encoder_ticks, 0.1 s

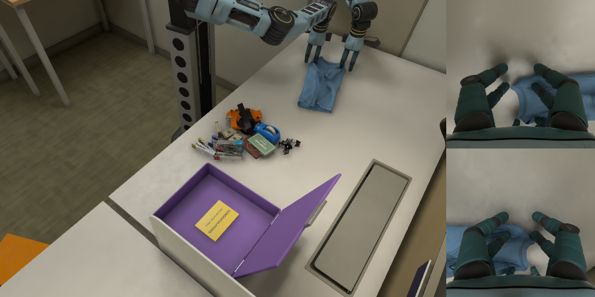R joints 66 -18 -92 60 -111 81 160, 380 177 770, -2 5 -100, -16 99 5, 36, tips 19 -26 131, 19 26 131, -19 26 131, -19 -26 131. L joints 78 38 -99 82 -98 72 -43, 527 203 770, 2 0 -100, 3 -100 0, 39, tips 19 28 131, 19 -27 131, -19 -27 131, -19 27 131. Torso joints 653. Base. Camera 611 -1036 1563, -31 56 -77, 88 48 0
2798,1846,1003,2726,786,2967,3865,36,19,-26,131,19,26,131,-19,26,131,-19,-26,131,2935,2486,919,2977,927,2862,1563,39,19,28,131,19,-27,131,-19,-27,131,-19,27,131,653,0,0,2048

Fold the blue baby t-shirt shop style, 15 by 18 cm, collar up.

2796,1846,1002,2723,786,2964,3863,34,19,-26,131,19,25,131,-19,26,131,-19,-25,131,2931,2482,918,2973,925,2858,1564,32,19,23,130,19,-21,129,-19,-20,130,-19,20,130,653,0,0,2048
